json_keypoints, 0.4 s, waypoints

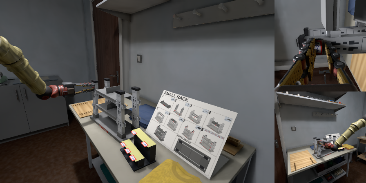R 646 685 259, 99 12 -6, -6 -1 -100, 22. Base. Camera 370 -264 514, 56 78 -29, 82 -58 1
{"arm": {"points": [526.9, 670.7, 265.8, 647.1, 684.7, 279.6, 644.6, 684.4, 237.5]}, "base": [0.0, 0.0, 0.000]}

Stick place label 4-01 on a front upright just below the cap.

{"arm": {"points": [487.9, 642.8, 257.3, 608.0, 656.8, 270.4, 605.8, 656.7, 231.1]}, "base": [-0.7, -0.2, 0.000]}
